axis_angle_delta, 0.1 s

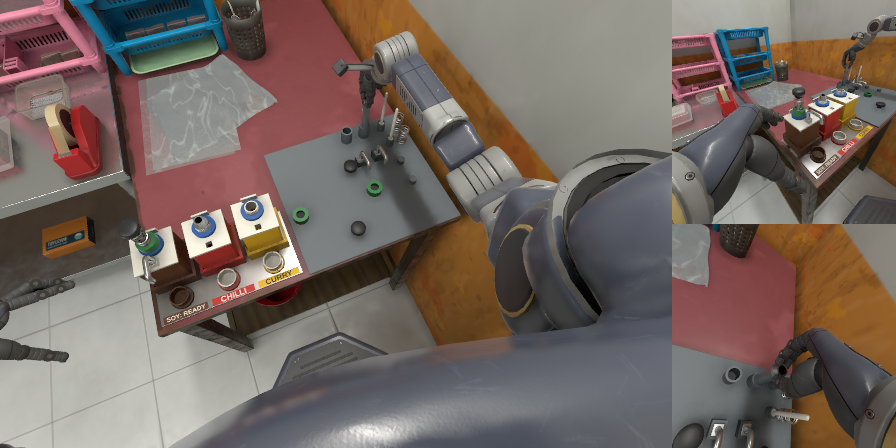R 675 -342 143, 1 1 -100, 97 -25 0, 15, tips 15 31 125, 23 59 125, 7 62 126, -10 40 60, -21 40 54. L 350 373 192, 4 -61 -79, -92 28 -26, 96, tips 15 12 123, 21 -106 124, 4 -106 125, -13 -107 122, -28 -104 102. Base. Head -22 64. Camera 92 -23 764, 40 -16 -90, -37 -93 0

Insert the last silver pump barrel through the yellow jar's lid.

right position: 0.0 0.0 2.7; rotation: 0.97 -0.15 -0.19 0.1; gripper: 0.0; thumb: 0.1 1.0 -0.3; index: -0.1 -0.5 -0.1; middle: -0.1 -0.6 -0.3; ring: 0.0 0.1 -0.2; little: 0.0 0.1 -0.2
left position: 0.0 0.0 0.0
base: 0.0 0.0 0.0
